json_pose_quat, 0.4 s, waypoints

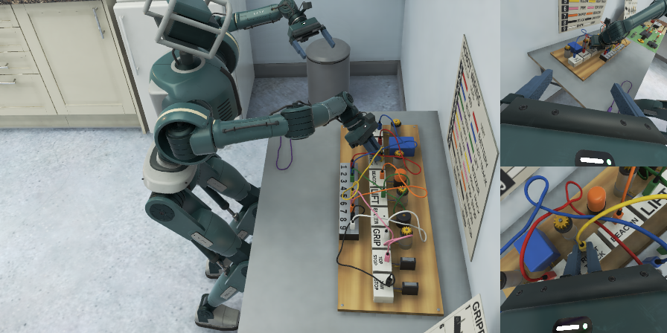R 591 -6 61, 57 -34 -75, -51 -86 0, 12. L 391 377 225, 53 -76 -39, -82 -57 1, 110. Base. Camera 474 -1379 1293, -16 72 -67, 99 12 -11
{"right": {"position": [0.591, -0.006, 0.061], "rotation": [0.095, 0.902, -0.249, 0.340], "gripper": 0.012}, "left": {"position": [0.391, 0.377, 0.225], "rotation": [0.257, 0.740, -0.384, 0.488], "gripper": 0.110}, "base": [0.000, 0.000, 0.000]}

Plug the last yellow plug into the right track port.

{"right": {"position": [0.584, -0.002, 0.074], "gripper": 0.023}, "left": {"position": [0.391, 0.377, 0.224]}}
